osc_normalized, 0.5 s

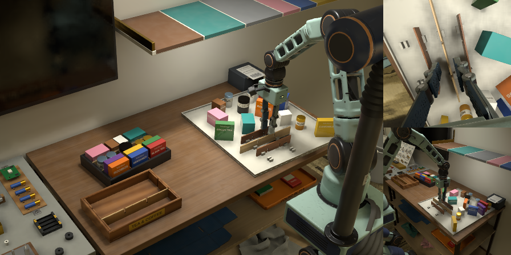R 472 -123 88, 1 0 -100, 100 -4 1, 28. Base. Camera -628 1072 1163, 66 -50 -56, -59 -81 3

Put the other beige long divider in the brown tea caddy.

[0.008, 0.004, -0.254, 0.003, 0.019, 0.000, 0.59, 0.000, 0.000, 0.000]
